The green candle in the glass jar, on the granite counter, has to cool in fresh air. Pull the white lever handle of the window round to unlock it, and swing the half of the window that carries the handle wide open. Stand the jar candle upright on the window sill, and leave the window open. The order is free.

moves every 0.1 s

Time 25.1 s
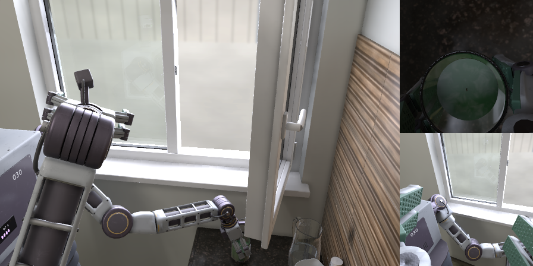C526 R444561402475524594592535516112e419634314 L541757512537593507519500402078e425691475

L498478499
L498464501
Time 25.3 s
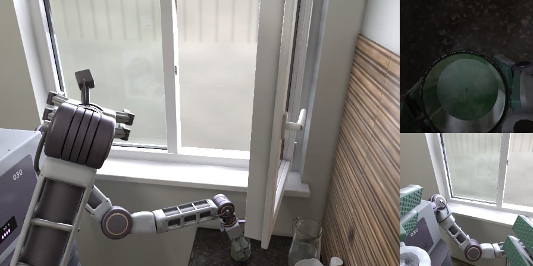C526 R445561402475524594592535516112e419634314 L541754511536593507519500402078e425691474

L496454502
L493447502500498500500
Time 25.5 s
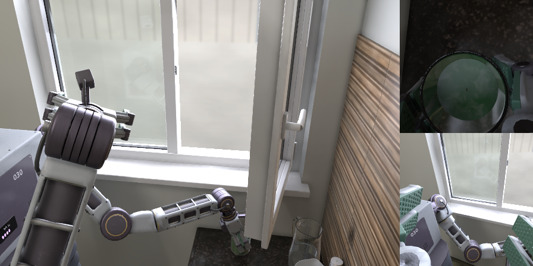C526 R445561402475524594592535516112e419634314 L540746512537593507519500402078e425690472

L489443503500496500500
L486443504500495500500
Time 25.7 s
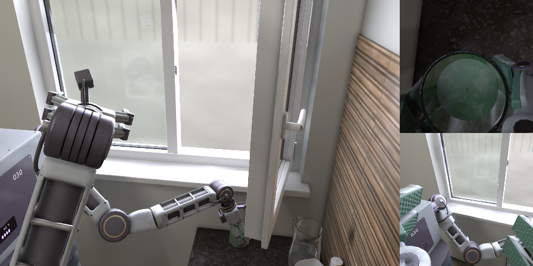C526 R444561402475524594592535516112e419634314 L539737512536593507521500402078e425689468

L485443505500495500500e503495492
L485443505500495500500
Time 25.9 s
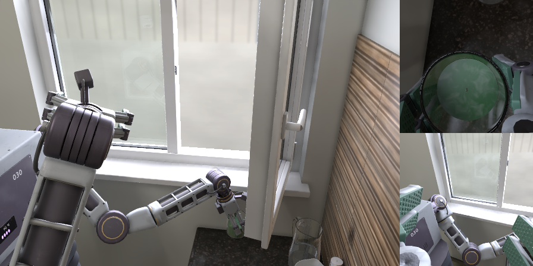C526 R444561402475524594592535516112e419634314 L535723513536593509525500403078e425688466

L484444505501495500500
L484443505500495500500
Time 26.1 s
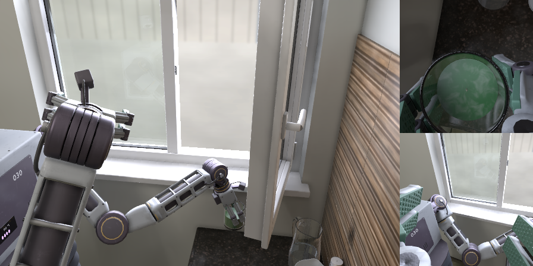C526 R444561402475524594592535516112e419634314 L533715514536593510527500404078e425687464

L483443505500495500500
L483442505500495500500
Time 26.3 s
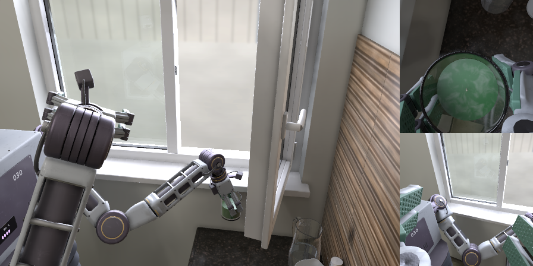C526 R444561402475524594592535516112e419634314 L530704515536593511531500405078e427685462

L483444505500495500500e512487501
L485448505500495500500e513488504
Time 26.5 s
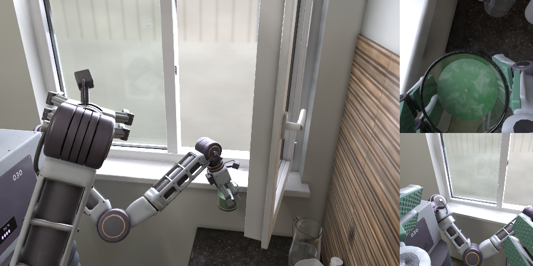C526 R444561402475524594592535516112e419634314 L526691516535593513535500406078e429682462

L487455505500496500500
L490464504500497500500
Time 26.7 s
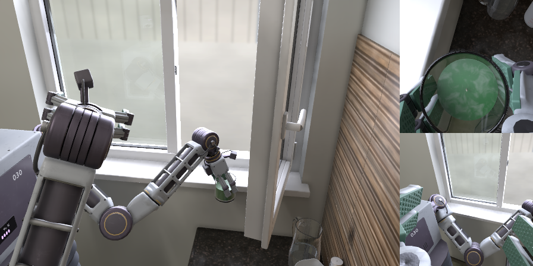C526 R444561402475524594592535516112e419634314 L523682517535593514538500407078e431680462

L492472503
L495483501500499500500
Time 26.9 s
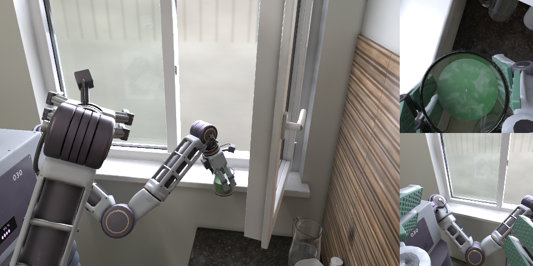C526 R444561402475524594592535516112e419634314 L522677517535593514539500408078e433678462

L497493500500499500500
hold
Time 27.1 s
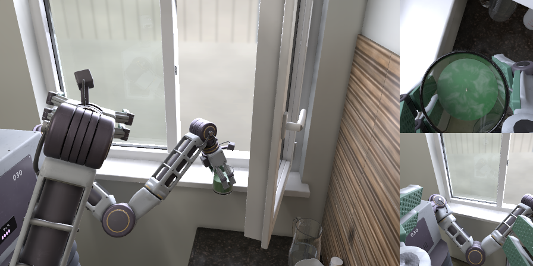C526 R444561402475524594592535516112e419634314 L521675518534593515539500408078e433678462

L499497500
L499497502
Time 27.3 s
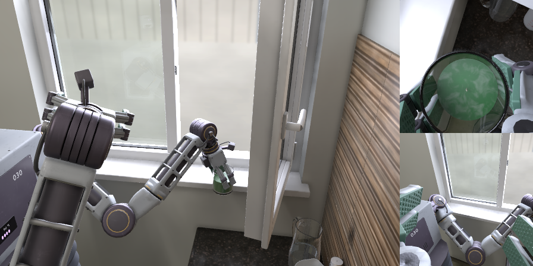C526 R444561402475524594592535516112e419634314 L521675518534593515540500408078e433678462

L498496513500499500500
L497497526500498500500
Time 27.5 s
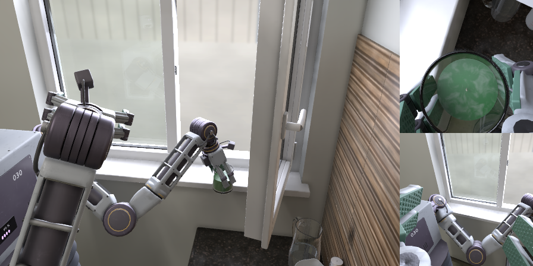C526 R444561402475524594592535516112e419634314 L521675519534593515540500408078e434678463

L497497538500497499500
L497497545500497499500
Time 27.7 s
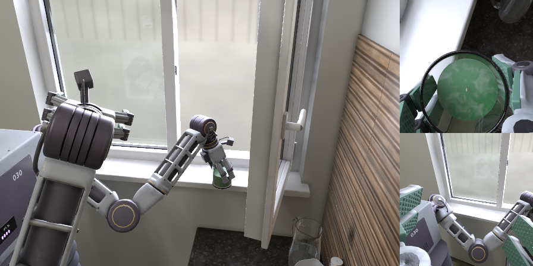C526 R444561402475524594592535516112e419634314 L521675527534593516542500409078e435677467

L497497549500496500500e515489520
L497498549500496500500e517482514
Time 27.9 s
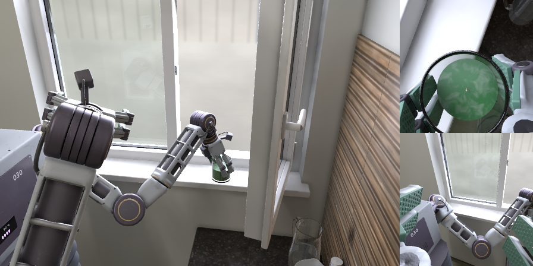C526 R444561402475524594592535516112e419634314 L521675540533593516545500411078e439675471

L497503542501497500500e513483509
L497508534501497500500
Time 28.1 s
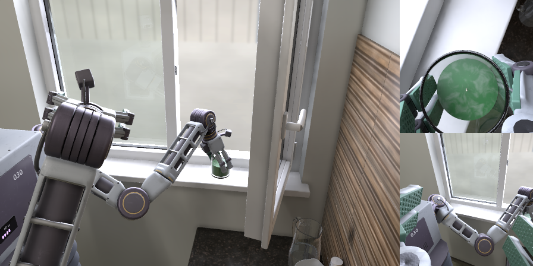C526 R444561402475524594592535516112e419634314 L521677549533593517547500412078e442671474

L497514521
L498516510
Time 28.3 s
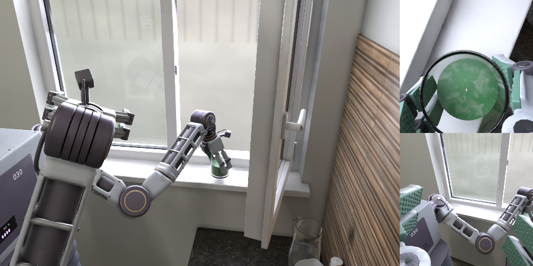C526 R444561402475524594592535516112e419634314 L521679552532593518548500412078e442671476

L498514503
L498510500
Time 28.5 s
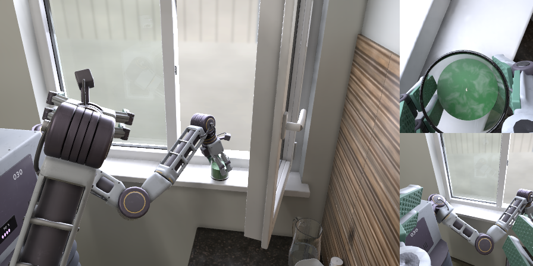C526 R444561402475524594592535516112e419634314 L521684554532593518548500412078e441673476

L498504499
hold
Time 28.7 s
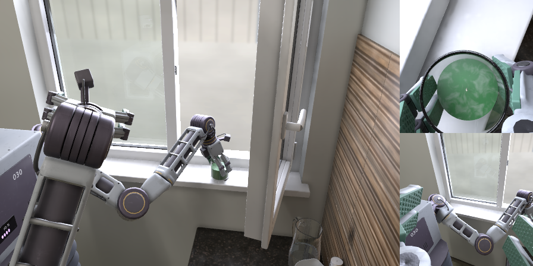C526 R444561402475524594592535516112e419634314 L520684553533593518548500412078e441673476

hold
hold
L499501499500500500524
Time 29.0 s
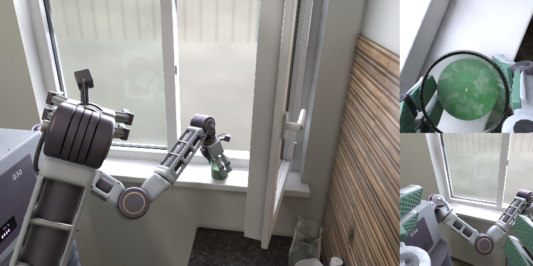C526 R444561402475524594592535516112e419634314 L521684553533593518548500412078e441673476

hold
hold
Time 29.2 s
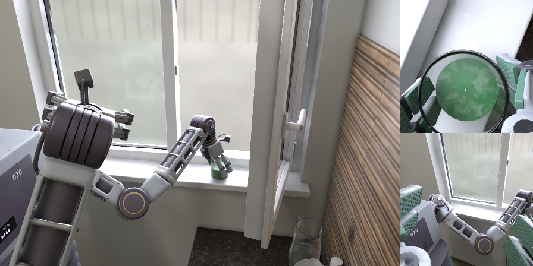C526 R444561402475524594592535516112e419634314 L521685553532593518548500412094e441673476

hold
hold
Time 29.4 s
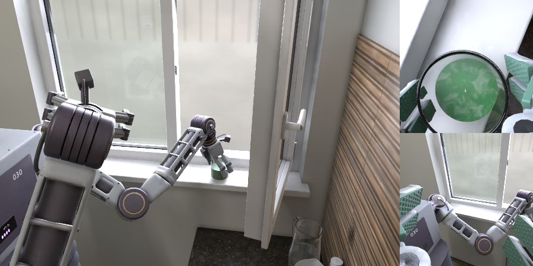C526 R444561402475524594592535516112e419634314 L521685553532593518548500412103e440674476

hold
L497492499
L495482497
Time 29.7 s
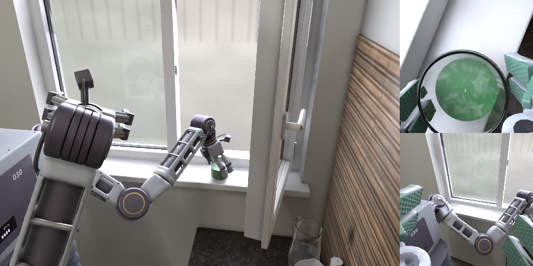C526 R444561402475524594592535516112e419634314 L521685553532593518548500412103e441673475

L492470495500500499503
L489462493
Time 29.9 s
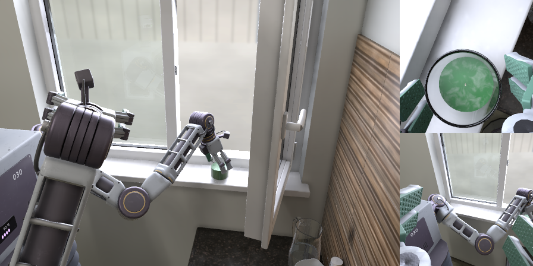C526 R444561402475524594592535516112e419634314 L519679552533593518548500412103e442672475

L486460487501500497506
L483461479503500495500e497499484
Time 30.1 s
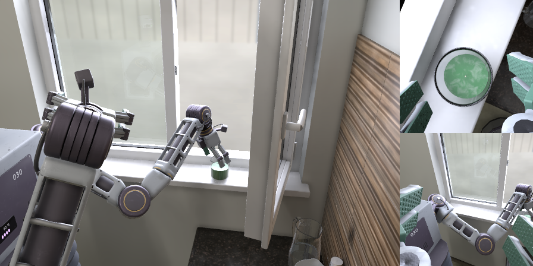C526 R444561402475524594592535516112e419634314 L517671550535592519548500412109e442670473

L482467474504500493500
L483473474504499493500
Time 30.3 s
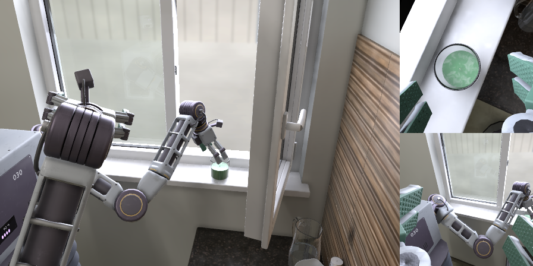C526 R444562402475524594592535516112e419634314 L513664545539589521548500412109e440671468

L487479477504500493503
L489486482503500495500
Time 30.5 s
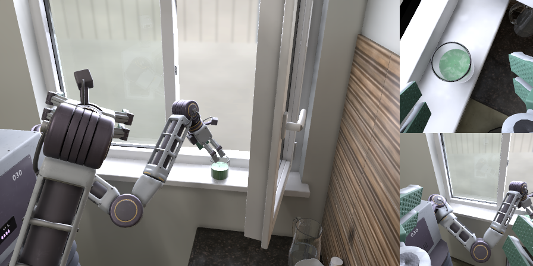C526 R444561402475524594592535516112e419634314 L510659540544586524548500412112e438672463

L492491489502500497500
hold
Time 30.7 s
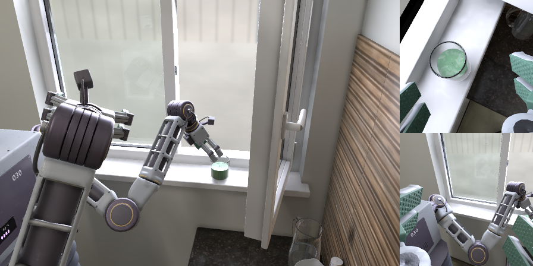C526 R444561402475524594592535516112e419634314 L509657537547585526548500412112e436672461

hold
hold
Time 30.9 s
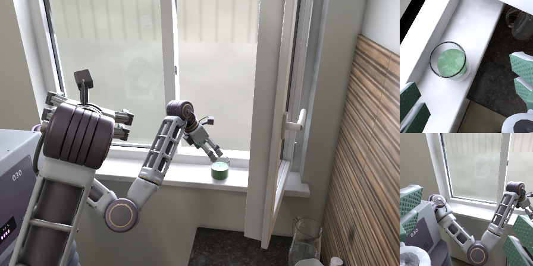C526 R444561402475524594592535516112e419634314 L509657537547585526548500412112e436672460

hold
hold
